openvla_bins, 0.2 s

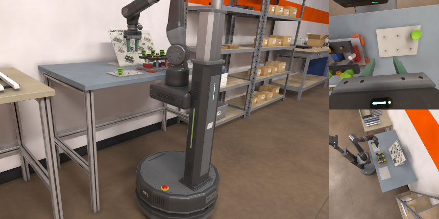R -209 -389 1557, -4 94 34, -72 20 -66, 52. Base. Camera 1153, 5 -94 -33

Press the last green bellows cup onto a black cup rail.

114 144 100 128 128 128 121 128 128 128
